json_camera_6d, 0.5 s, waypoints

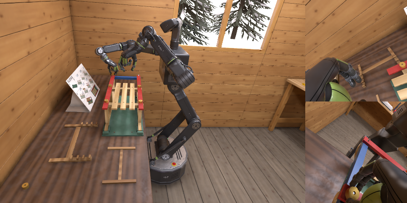R -359 -257 1679, -7 87 48, 99 2 10, 20, tips 16 29 125, 23 64 125, 6 64 125, -10 41 64, -21 40 58. L -138 -183 1037, -8 87 48, 96 -6 27, 33, tips 16 -23 124, 24 -71 126, 7 -71 125, -10 -40 66, -21 -39 60. Base. Camera 831, 7 -87 -48
{"right": {"position": [-0.359, -0.257, 1.679], "rotation": [-0.075, -0.485, 0.871, 0.995, 0.021, 0.098], "gripper": 0.020, "thumb": [0.016, 0.029, 0.125], "index": [0.023, 0.064, 0.125], "middle": [0.006, 0.064, 0.125], "ring": [-0.010, 0.041, 0.064], "little": [-0.021, 0.040, 0.058]}, "left": {"position": [-0.138, -0.183, 1.037], "rotation": [-0.268, -0.480, 0.835, 0.960, -0.061, 0.274], "gripper": 0.033, "thumb": [0.016, -0.023, 0.124], "index": [0.024, -0.071, 0.126], "middle": [0.007, -0.071, 0.125], "ring": [-0.010, -0.040, 0.066], "little": [-0.021, -0.039, 0.060]}, "base": [0.000, 0.000, 0.000]}

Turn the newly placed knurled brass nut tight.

{"right": {"position": [-0.358, -0.258, 1.679], "rotation": [0.767, -0.261, 0.585, 0.637, 0.415, -0.650], "gripper": 0.005, "thumb": [0.016, 0.040, 0.122], "index": [0.023, 0.059, 0.124], "middle": [0.006, 0.057, 0.123], "ring": [-0.010, 0.040, 0.059], "little": [-0.021, 0.039, 0.054]}, "left": {"position": [-0.137, -0.183, 1.037], "rotation": [-0.268, -0.480, 0.835, 0.960, -0.061, 0.274], "gripper": 0.033, "thumb": [0.016, -0.023, 0.125], "index": [0.024, -0.071, 0.125], "middle": [0.006, -0.071, 0.126], "ring": [-0.010, -0.041, 0.065], "little": [-0.021, -0.039, 0.059]}, "base": [0.000, 0.000, 0.000]}
